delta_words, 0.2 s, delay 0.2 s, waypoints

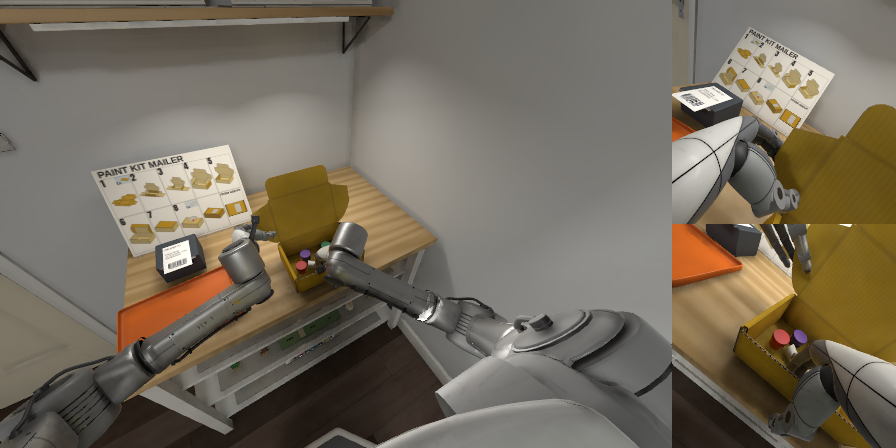R -21 635 438, 10 98 -15, -55 18 81, 42, tips 14 21 134, 25 79 135, 7 80 135, -11 81 131. L -221 526 538, 40 53 74, 91 -15 -39, 44, tips 14 -21 134, 25 -80 136, 7 -81 136, -12 -81 131. Base. Camera 1458, 0 68 74, 100 0 0

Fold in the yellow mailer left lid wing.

R right 2 down 7 near 3 tipnear 1 tipright 1 open 2t501500500i501504502m500501500 L right 36 up 11 near 27 cw 2 tipleft 2 open 1t500500500i500500500 B500500500
